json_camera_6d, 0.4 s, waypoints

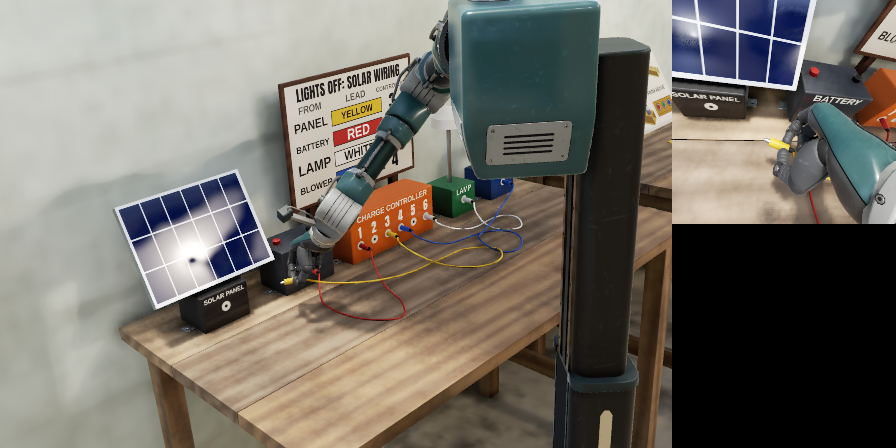R -88 129 1559, -24 95 21, -32 -28 90, 0, tips 18 36 106, 18 58 107, 6 45 63, -10 43 57, -21 42 51. Base. Camera 770, -8 -92 -37
{"arm": {"position": [-0.088, 0.129, 1.559], "rotation": [-0.917, -0.147, -0.372, -0.323, -0.279, 0.905], "gripper": 0.000, "thumb": [0.018, 0.036, 0.106], "index": [0.018, 0.058, 0.107], "middle": [0.006, 0.045, 0.063], "ring": [-0.010, 0.043, 0.057], "little": [-0.021, 0.042, 0.051]}, "base": [0.000, 0.000, 0.000]}

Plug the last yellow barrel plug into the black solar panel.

{"arm": {"position": [-0.111, 0.143, 1.542], "rotation": [-0.956, -0.293, 0.007, 0.100, -0.304, 0.947], "gripper": 0.000, "thumb": [0.019, 0.044, 0.103], "index": [0.020, 0.051, 0.103], "middle": [0.006, 0.045, 0.063], "ring": [-0.010, 0.043, 0.057], "little": [-0.021, 0.042, 0.051]}, "base": [0.000, 0.000, 0.000]}
